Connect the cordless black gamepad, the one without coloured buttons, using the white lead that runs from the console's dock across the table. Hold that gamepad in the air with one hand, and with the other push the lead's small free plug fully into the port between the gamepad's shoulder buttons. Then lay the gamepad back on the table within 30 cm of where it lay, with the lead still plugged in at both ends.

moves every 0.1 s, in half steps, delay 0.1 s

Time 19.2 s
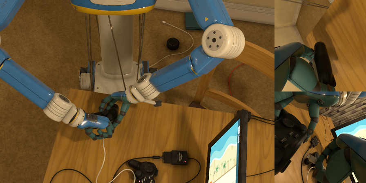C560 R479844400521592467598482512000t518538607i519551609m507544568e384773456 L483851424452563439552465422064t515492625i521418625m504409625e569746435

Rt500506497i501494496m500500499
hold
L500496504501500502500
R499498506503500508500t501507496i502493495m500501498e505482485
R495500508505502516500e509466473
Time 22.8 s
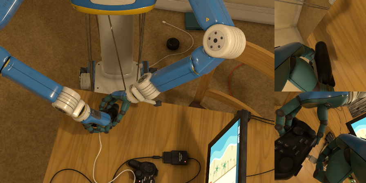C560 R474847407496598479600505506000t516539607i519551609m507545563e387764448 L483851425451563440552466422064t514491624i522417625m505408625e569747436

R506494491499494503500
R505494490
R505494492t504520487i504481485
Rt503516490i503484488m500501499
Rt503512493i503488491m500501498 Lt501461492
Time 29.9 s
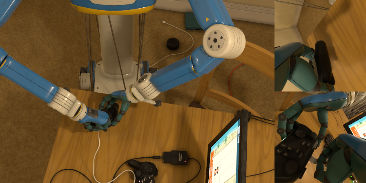C560 R474848410502599484600498504000t515539607i519551609m507546562e385764450 L483851425451564440551466421064t516489625i523415625m506405625e569747436

R506494491497494502500
R506494494
Lt503462491m499517498
R501496502500498500500t505518488i504482486
Rt504514491i503486489m500500499
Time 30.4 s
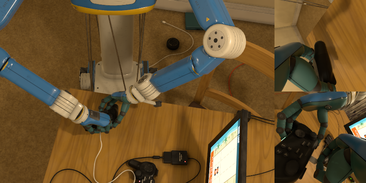C560 R475848408502598483600499507000t515539607i519551609m507546562e386764449 L483851424452563439553465422063t518490625i522416625m505407625e569747436

Rt503510494i502489492
hold
Rt503509495i502491493m500499501 Lt501462491i498526496
Rt502502497i500499496m500499505
Rt502495499i499508498m500497508
Rt502492500i499511499m500499507
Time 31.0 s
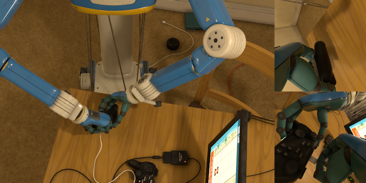C560 R475848408502598483600499508000t516539606i519552608m507544564e386764449 L483851424452563439553465422063t517490625i522416625m504407625e569747436

Rt502491502i499511500m500498505
Rt501493501m499501506
Rt500497500i499502500 Lt500462491
Rt499500500
Rt500501500
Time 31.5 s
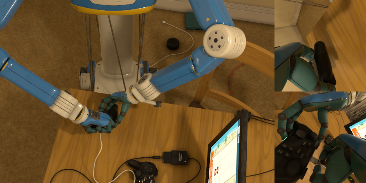C560 R475848408502598483600499508009t518530606i518564607m506544574e386764449 L483851424452563439553465422063t517490625i521416625m504407625e569747436

R500496500498498501500t500501500
R501496497499496503500i500499500
R502496496499494503500
R504494495499490503500
R503494493498486504500
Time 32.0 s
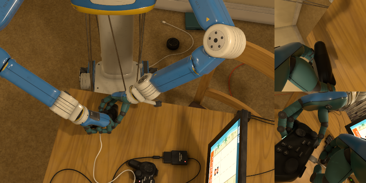C560 R475848407501598482599500511008t518531606i518564608m506544574e387764448 L483851424452563439553466422064t517490625i521416625m504407625e569747436

R501488494498488504500 Lt500462491m501516499
R500478500
R499464506500498500500e494476494
R498454508
R492446510
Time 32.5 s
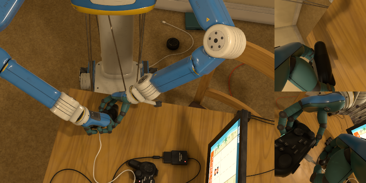C560 R475843406501598482598502517008t518531606i518564608m506544574e387760447 L483851424452563439553466422064t515490625i522417625m505407625e569747436

R486438511
R470432509 L501498506501496502500
R454432505 L505500511505492504500
R434434500 L507506519511484507500
R421436497e449456536 L508514521515478509500
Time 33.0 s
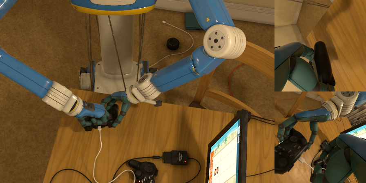C560 R468829408501598481598502517008t518531606i518564608m506544574e378751452 L483852425453564439556468424064t515490625i522417625m505407625e571749437

R414434497 L508522521519476512500
R412434495 L509532518519476512500
R415438496 L508540516519476512500
R421442494 L503546512519474512500
R441456496 L504546510516476511500
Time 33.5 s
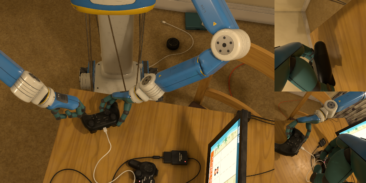C560 R447814407501598481598502517008t518531606i518564608m506544574e366741463 L485860429460570441572485433064t515490625i522417625m505407625e579764445

R469476500 L503540505512482509500
L505528504509488506500
L502512503
hold
hold
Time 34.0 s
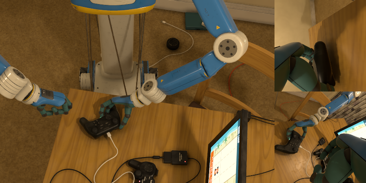C560 R442810406501598482598502517008t518531606i518564608m506544574e364740465 L486868430463573442580494441064t515491624i522417625m505407625e582774452

R501496502
hold
L501496502
hold
R503496501
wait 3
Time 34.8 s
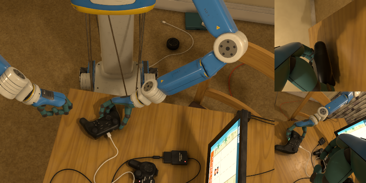C560 R442810406501598482598502517008t518531606i518564608m506544574e364740465 L486868430463573442580494441064t515491624i522417625m505407625e582774452

hold
L499500503
L499502503
L499504503
L501504502
L501506502
L501508502
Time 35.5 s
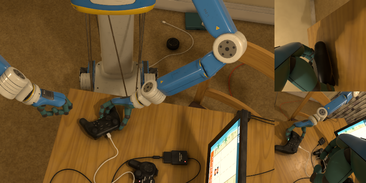C560 R442810406501598482598502517008t518531606i518564608m506544574e364740465 L485869430463573442580494441064t515491624i521417625m505407625e582776453

L502510503
L501494502
hold
hold
hold
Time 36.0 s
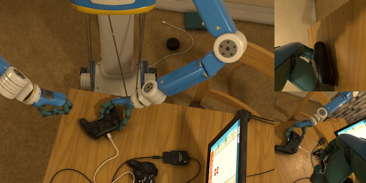C560 R442810406501598482598502517008t518531606i518564608m506544574e364740465 L485870430463573443580494441063t515491624i521418625m505408625e582777454

hold
hold
L502498503t501475497i500514499m500509500
Lt500496500i500503500m500502500
Lt500502500i500498500m500498500
Lt500503500i500496500m500496500
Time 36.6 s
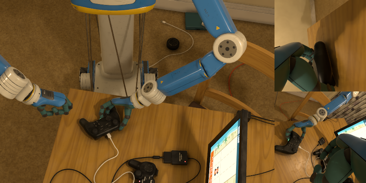C560 R442810406501598482598502517008t518531606i518564608m506544574e364740465 L485870430463573442580494441066t515493625i522417625m505407625e582777454

Lt499509499i500492500m500492500
Lt500519498i499483500m500486500
Lt500515499i499483500m500489500
Lt500508500m500495500
Lt500499501i500498500m500503500
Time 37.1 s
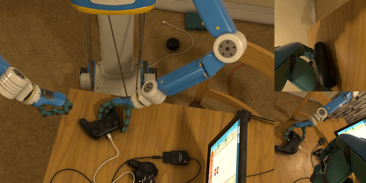C560 R442810406501598482598502517008t518531606i518564608m506544574e364740465 L486870430463573442580494441096t515510623i521398625m505393625e582777454

Lm500505500
hold
Li500501500
hold
hold
L503482505
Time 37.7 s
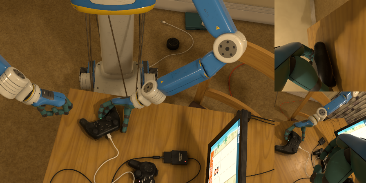C560 R442810406501598482598502517008t518531606i518564608m506544574e364740465 L485870430463573442580494441095t515508624i521399625m505398625e582777454

L505466509
L507448512
L509436515
L513420525
L520410532
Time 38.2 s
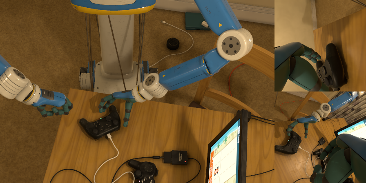C560 R442810406501598482598502517008t518531606i518564608m506544574e364740465 L487857433463572442580494441095t515508624i521399625m505398625e584764448

L525400541
L527394544
L526404543
L521424534e512424500
L511454521e504454500
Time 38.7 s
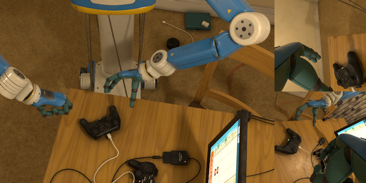C560 R442810406501598482598502517008t518531606i518564608m506544574e364740465 L493835442463573442580494441095t515508624i521399625m505398625e590741446

L505480509e502478499
Le502502503
hold
hold
hold
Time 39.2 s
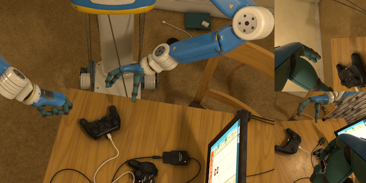C560 R442810406501598482598502517008t518531606i518564608m506544574e364740465 L494833443463573442580494441095t515508624i521399625m505398625e590739446

L499498503
hold
hold
hold
hold
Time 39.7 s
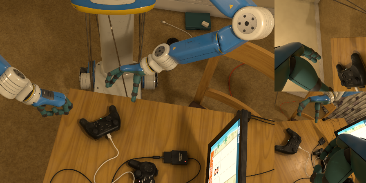C560 R442810406501598482598502517008t518531606i518564608m506544574e364740465 L494833443463573442580494441095t515508624i521399625m505398625e590739446

hold
hold
hold
hold
hold
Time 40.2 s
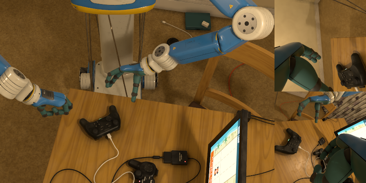C560 R442810406501598482598502517008t518531606i518564608m506544574e364740465 L494833443463573442580494441095t515508624i521399625m505398625e590739446

done
